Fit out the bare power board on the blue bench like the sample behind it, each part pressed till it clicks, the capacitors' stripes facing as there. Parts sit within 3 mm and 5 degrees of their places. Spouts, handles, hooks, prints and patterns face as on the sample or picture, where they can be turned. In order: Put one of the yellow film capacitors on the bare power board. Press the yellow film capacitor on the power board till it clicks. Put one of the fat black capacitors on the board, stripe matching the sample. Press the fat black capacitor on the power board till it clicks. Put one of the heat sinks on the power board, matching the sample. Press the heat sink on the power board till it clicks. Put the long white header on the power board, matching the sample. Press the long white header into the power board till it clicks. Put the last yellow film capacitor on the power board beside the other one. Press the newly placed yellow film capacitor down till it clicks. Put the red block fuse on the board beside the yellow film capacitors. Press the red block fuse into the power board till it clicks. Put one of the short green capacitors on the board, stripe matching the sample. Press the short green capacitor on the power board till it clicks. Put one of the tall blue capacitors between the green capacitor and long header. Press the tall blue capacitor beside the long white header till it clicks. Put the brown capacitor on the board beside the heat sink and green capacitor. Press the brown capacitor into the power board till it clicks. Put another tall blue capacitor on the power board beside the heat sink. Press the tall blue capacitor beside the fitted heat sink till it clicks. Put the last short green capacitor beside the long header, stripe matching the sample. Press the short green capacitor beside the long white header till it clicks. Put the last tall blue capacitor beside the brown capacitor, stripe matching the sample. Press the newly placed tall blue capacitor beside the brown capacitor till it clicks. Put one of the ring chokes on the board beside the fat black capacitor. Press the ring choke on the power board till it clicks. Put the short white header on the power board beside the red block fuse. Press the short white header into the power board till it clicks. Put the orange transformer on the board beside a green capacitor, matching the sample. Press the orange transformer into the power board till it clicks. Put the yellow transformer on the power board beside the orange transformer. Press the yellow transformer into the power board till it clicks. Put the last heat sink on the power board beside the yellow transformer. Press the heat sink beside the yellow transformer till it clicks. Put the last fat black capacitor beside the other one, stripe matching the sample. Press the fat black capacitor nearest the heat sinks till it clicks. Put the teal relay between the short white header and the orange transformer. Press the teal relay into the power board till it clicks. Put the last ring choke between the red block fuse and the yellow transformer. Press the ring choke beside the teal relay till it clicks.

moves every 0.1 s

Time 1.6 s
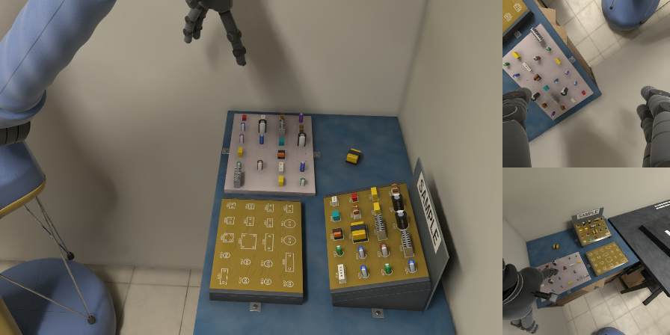C542 R478658546499600500427500568152t500408677i515590678m485590678e446561440

hold
hold
hold
R500500499t500505500i500495500m500495500
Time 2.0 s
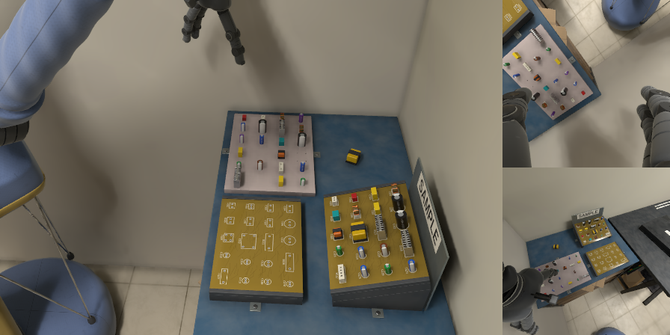C542 R477657546500600500427500568152t500408677i515590678m485590678e445561440

R500501497t500512500i500488500m500488500
R501504495t500511500i500489500m500489500
R502507493500499500500t500510499i500490499m500490499
R505509491500498500500t500507499i500490499m500490499
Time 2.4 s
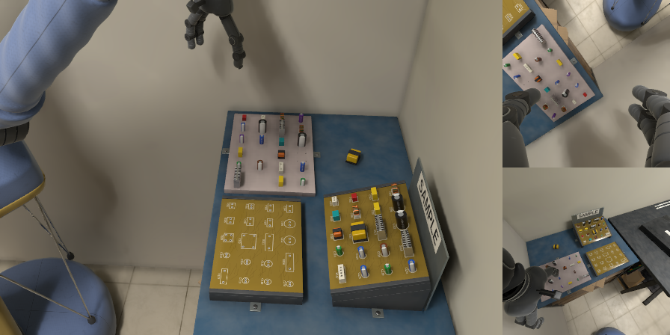C542 R479660544499600500426500567134t500421677i515577678m485577678e446563438

R507512489500498500500t500506500i500489500m500489500e500503492
R508515487500498500500t500506500i500488500m500488500e496499492
R508517486500497500500t500507500i500488500m500488500e500504491
R509520484500497500500t500508500i500488500m500488500
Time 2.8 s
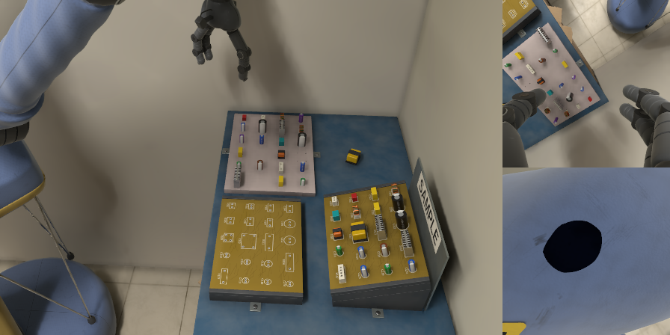C542 R483667539499600500424499565111t500429677i515563678m485563678e446564435

R510523483500497500500t500508500i500488500m500488500
R510523484500496500500t500508500i500488500m500488500
R509523485500496500500t500509500i500488500m500488500
R508525486500497500500t500509500i500488500m500488500
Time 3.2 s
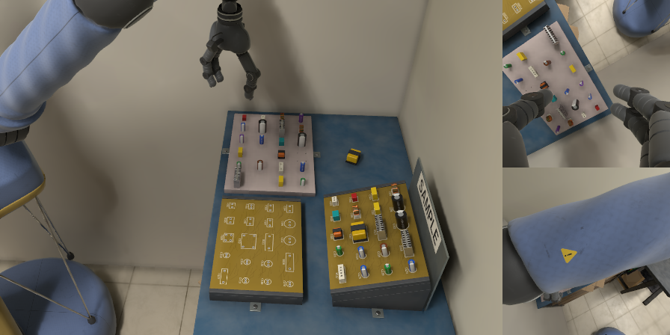C542 R488679531498600500420498560084t500441677i515547678m485547678e450570430

R508526487500497500500t500510500i500488500m500488500
R507526488500496500500t500509500i500488500m500488500
R506527488500496500500t500511500i500488500m500488500
R505527490500497500500t500512500i500488500m500488500
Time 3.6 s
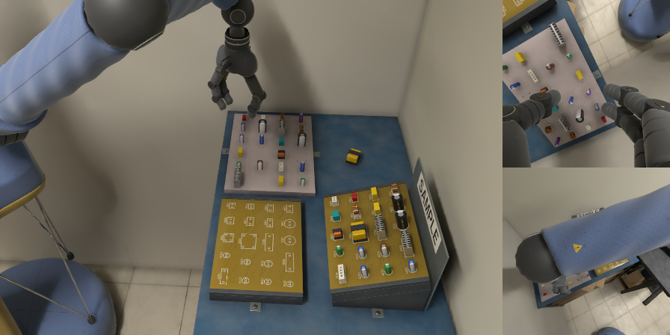C542 R492690526497600500417498556061t500451677i515534678m485534678e454576426

R505526492500497500500t500512500i500488500m500488500
R503524493500497500500t500512500i500488500m500488500
R501522495501497500500t500512500i500490500m500490500
R501520496501498500500t500512500i500495500m500495500
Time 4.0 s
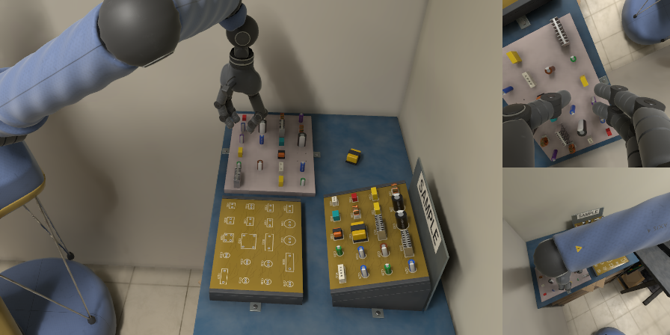C542 R494703523496600500414497551029t500468677i515519678m485519678e458582425

R500518497500498500500t500512500i500496500m500496500
R500514499500498500500t500509500i500499500m500499500
R499512500t500509497i500491497m500491497
R499509500500499499500t500503500i500499500m500499500
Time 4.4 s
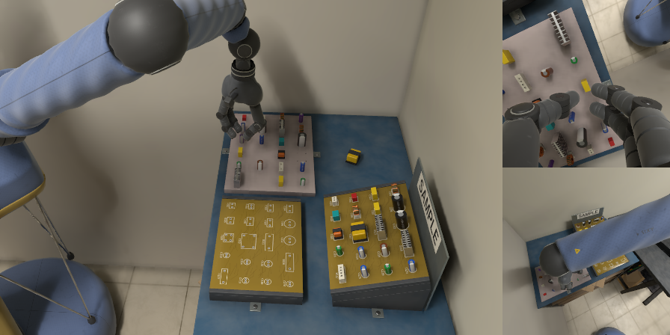C542 R494710522496600500413496550012t500480675i515514677m485514677e461586425

R498506500t500508497i500495498m500495498
R498502500t500518493i500488495m500488495
R499500500t500501500i500501500m500501500
R499499500t500495503i500506502m500506502
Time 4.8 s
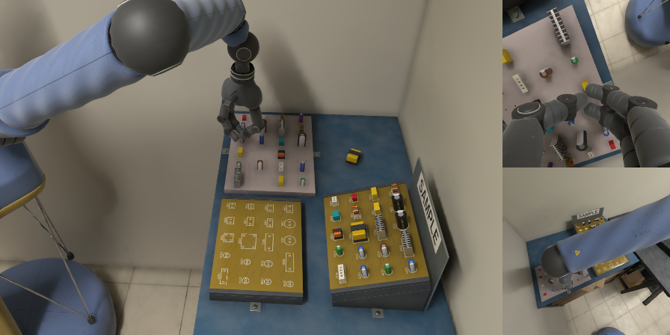C542 R494712522496600500413497549000t500489673i515510675m485510675e462587425

hold
Ri500505502m500505502
Rt500498501
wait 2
R498498500
R497497500
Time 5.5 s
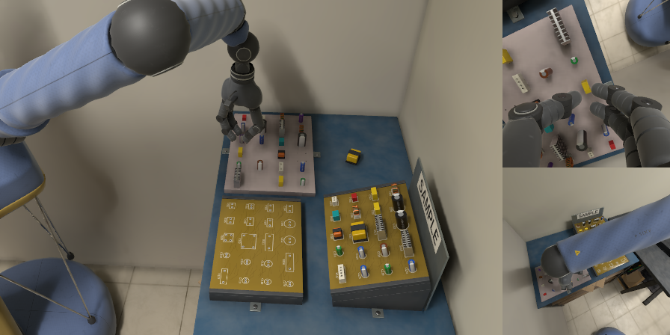C542 R494712522496600500413497549012t500482677i515517678m485517678e462587425

hold
hold
hold
R499501501
R499504502
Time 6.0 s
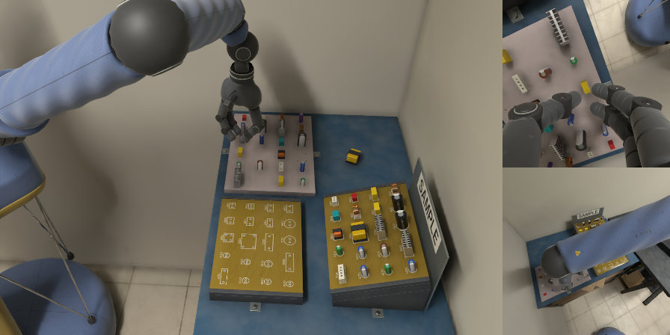C542 R494711522497600500413497549012t500482677i515517678m485517678e462587425

R500508503
R501512504500500501500
R501515503
R500516502500501500500
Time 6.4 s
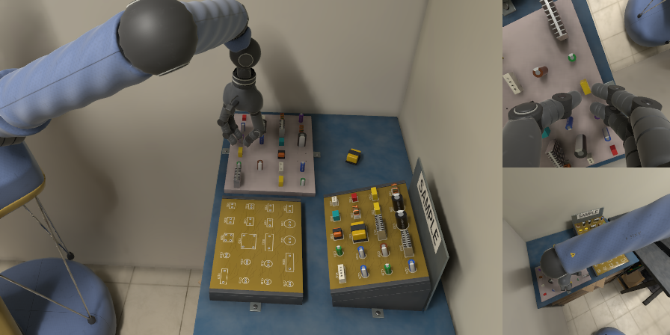C542 R495717524495600500413496549012t500482677i515517678m485517678e464588428

R498515501
R498512500
R498508499
R498505500
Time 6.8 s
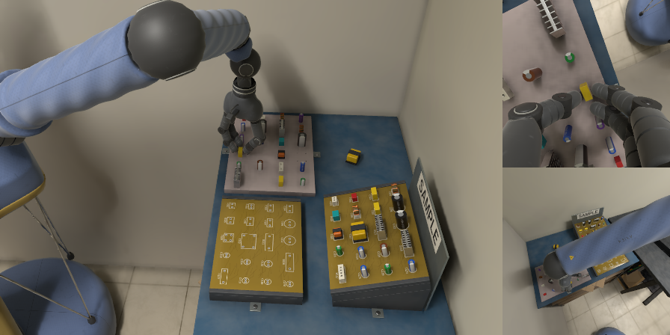C542 R495723524495600500413496550012t500482677i515517678m485517678e467591429

hold
R499499500
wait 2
Rt500504500i500496500m500496500
Rt500505500i500495500m500495500
